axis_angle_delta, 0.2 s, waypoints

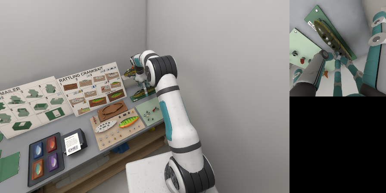R 728 -9 104, 2 -21 -98, 25 -95 21, 12, tips 0 -12 146, 112 -36 130, 9 12 146, -9 12 147, -111 -36 130. Base. Camera 19 169 814, 63 -16 -76, -25 -97 0

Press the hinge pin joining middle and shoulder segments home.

position: 0.1 -0.2 -0.1; rotation: 0.91 0.12 0.40 11.2; gripper: 0.5; thumb: 0.0 0.4 0.0; index: 0.1 0.0 -0.1; middle: -0.3 -0.3 0.0; ring: 0.3 -0.4 0.0; little: -0.2 -0.1 -0.1
base: 0.0 0.0 0.0
